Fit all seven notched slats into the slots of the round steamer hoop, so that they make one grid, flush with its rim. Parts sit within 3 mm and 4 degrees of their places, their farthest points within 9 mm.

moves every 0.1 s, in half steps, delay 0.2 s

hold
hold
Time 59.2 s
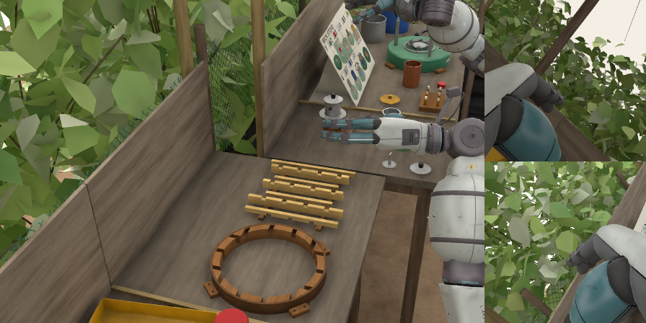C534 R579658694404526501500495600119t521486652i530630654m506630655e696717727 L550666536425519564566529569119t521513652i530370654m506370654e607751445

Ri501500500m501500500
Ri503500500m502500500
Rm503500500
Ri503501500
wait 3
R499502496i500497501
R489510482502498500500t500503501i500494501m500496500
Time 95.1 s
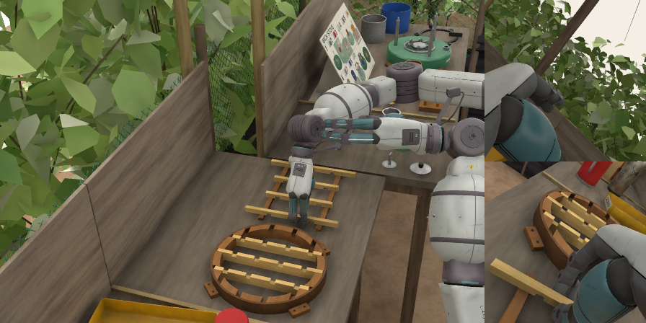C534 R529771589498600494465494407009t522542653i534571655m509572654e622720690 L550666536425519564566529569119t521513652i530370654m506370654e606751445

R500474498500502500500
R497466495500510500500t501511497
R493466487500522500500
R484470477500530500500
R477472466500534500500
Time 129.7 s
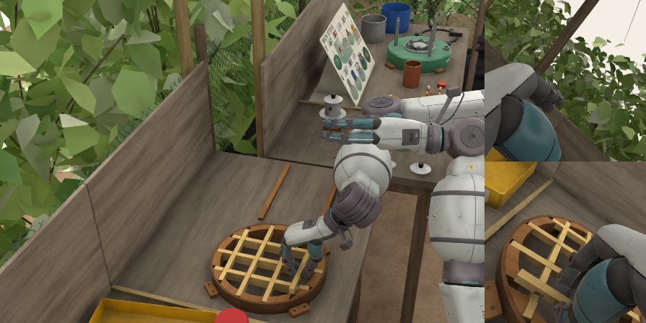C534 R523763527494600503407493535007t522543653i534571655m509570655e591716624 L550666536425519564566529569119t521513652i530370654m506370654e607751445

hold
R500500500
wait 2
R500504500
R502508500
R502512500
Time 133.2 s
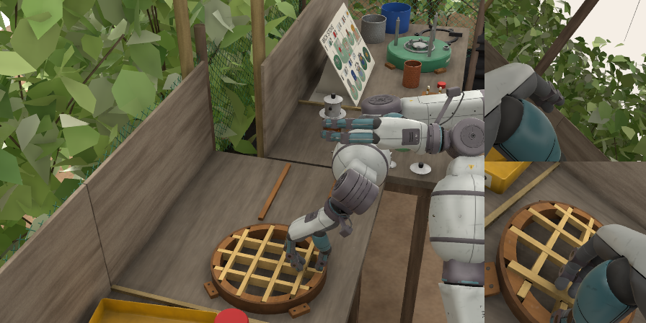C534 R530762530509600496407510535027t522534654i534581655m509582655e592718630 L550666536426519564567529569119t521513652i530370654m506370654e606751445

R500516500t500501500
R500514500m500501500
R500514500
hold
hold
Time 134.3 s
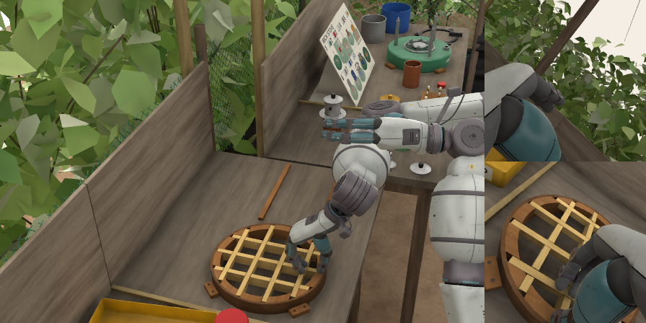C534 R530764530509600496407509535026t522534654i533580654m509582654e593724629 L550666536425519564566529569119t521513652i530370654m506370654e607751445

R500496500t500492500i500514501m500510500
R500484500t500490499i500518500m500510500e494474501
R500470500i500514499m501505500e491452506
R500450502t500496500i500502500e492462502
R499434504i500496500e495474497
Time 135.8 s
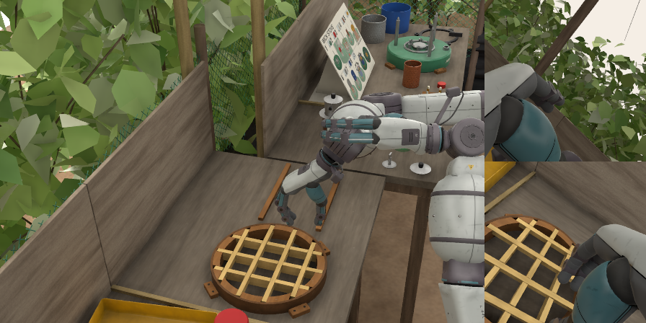C534 R527739549510599496407511535050t521523653i533593655m509593654e594717641 L550666536426519564567529569119t521513652i530370654m506370654e606751445

R500500500
hold
hold
hold
hold
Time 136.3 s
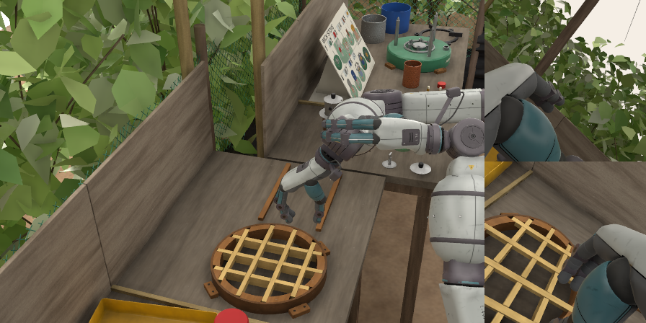C534 R527739550510599496407510535050t521523653i533593655m509593654e594717641 L550666536425519564566529569119t521513652i530370654m506370654e607751445

hold
hold
hold
hold
hold
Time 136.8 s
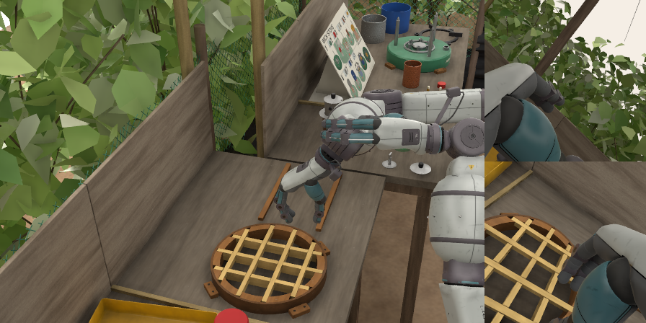C534 R527739550510599496407510535050t521523653i533593655m509593654e594717641 L550666536425519564566529569119t521513652i530370654m506370654e607751445

hold
hold
hold
hold
hold
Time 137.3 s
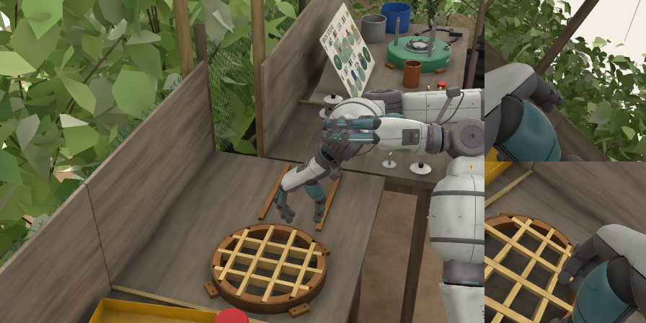C534 R527739550510599496407510535050t521523653i533593655m509593654e594717641 L550666536425519564566529569119t521513652i530370654m506370654e607751445

done
